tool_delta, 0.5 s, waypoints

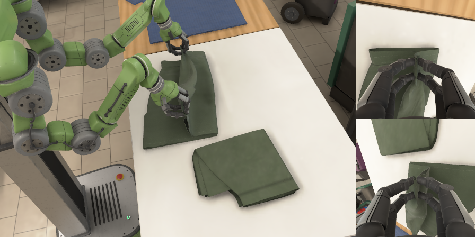R -98 917 841, 47 88 7, -87 47 -14, 0, tips 18 -7 144, 18 8 143, -18 9 144, -18 -8 143. L -111 979 1256, 31 95 5, 94 -31 16, 1, tips 19 9 145, 18 -8 143, -18 -8 143, -18 9 144. Base. Camera 1064, -10 75 65, 99 13 0

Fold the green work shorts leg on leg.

R500565520489500500500t500523486i500468479m500467478r500532479 L501474512500500500499t500475485i500533479m500533478r500466478 B500500500
